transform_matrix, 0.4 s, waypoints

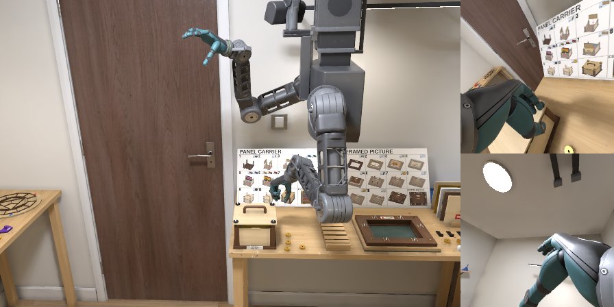R 503 92 834, 53 77 -34, 48 6 88, 96, tips 15 -12 123, 21 106 124, 4 106 125, -13 107 122. L 187 -27 173, -1 -3 -100, -81 59 -1, 24, tips 15 -27 123, 24 -66 125, 6 -67 125, -10 -40 65. Base. Camera 210 1599 992, 11 -93 -35, -99 -11 -3
right matrix: -0.700 0.478 0.531 0.503 0.629 0.060 0.775 0.092 0.338 0.876 -0.343 0.834; gripper: 0.096; thumb: 0.015 -0.012 0.123; index: 0.021 0.106 0.124; middle: 0.004 0.106 0.125; ring: -0.013 0.107 0.122
left matrix: -0.587 -0.810 -0.011 0.187 -0.809 0.587 -0.028 -0.027 0.029 -0.007 -1.000 0.173; gripper: 0.024; thumb: 0.015 -0.027 0.123; index: 0.024 -0.066 0.125; middle: 0.006 -0.067 0.125; ring: -0.010 -0.040 0.065
base: 0.000 0.000 0.000

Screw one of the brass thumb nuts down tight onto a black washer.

right matrix: -0.699 0.478 0.532 0.503 0.630 0.060 0.774 0.091 0.338 0.876 -0.343 0.834
left matrix: -0.154 -0.988 0.007 0.156 -0.988 0.154 -0.009 -0.004 0.008 -0.009 -1.000 0.150; gripper: 0.028; thumb: 0.015 -0.025 0.124; index: 0.024 -0.069 0.125; middle: 0.006 -0.069 0.125; ring: -0.010 -0.040 0.066
